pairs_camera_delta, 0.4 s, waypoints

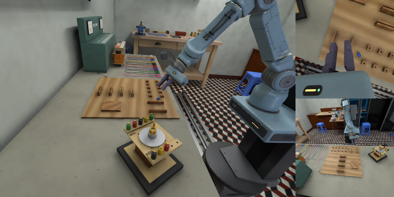R 56 -60 611, -69 72 10, -53 -59 61, 17. Base. Camera 377, 9 -86 -51

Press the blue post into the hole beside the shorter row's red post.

position x=-2 y=-1 z=+69 rotation rx=-4.3 ry=-7.8 rz=-9.8 | base forward=+0 left=+0 turn_left=+0.0
